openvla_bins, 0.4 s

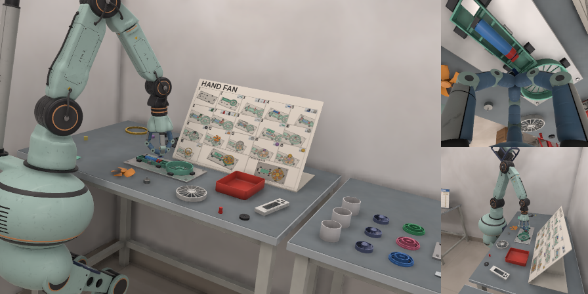R -218 28 1784, 0 96 28, 97 6 -24, 0, tips 0 -8 132, 7 4 133, -8 4 132. Base. Camera 646, 9 -95 -30

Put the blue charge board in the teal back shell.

80 118 160 127 116 117 0 128 128 128 128 128 128 128 128 128 128 128 128
